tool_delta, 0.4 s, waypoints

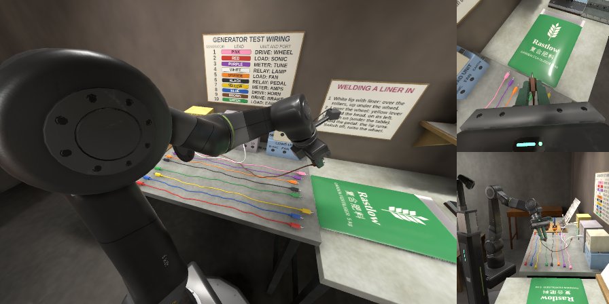R 287 307 390, 60 78 15, 24 0 -97, 15. Base. Head -42 34. Camera 500, 0 57 82, 100 0 0

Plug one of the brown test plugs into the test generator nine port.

R420432433527500466485 B500500500
